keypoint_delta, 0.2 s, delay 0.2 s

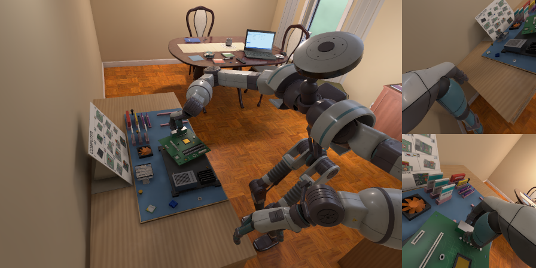R -73 839 1054, 0 100 -2, -60 2 80, 19, tips 22 43 152, 33 83 154, 10 83 154. L 254 712 365, 1 100 -1, 100 -1 -1, 119, tips 22 14 152, 30 -130 154, 6 -130 154. Base. Camera 949, 5 63 78, 100 -9 0

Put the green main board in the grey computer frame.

R525502465490501507516501488t506547475i498476491m498477490 L500501499499499501499499501
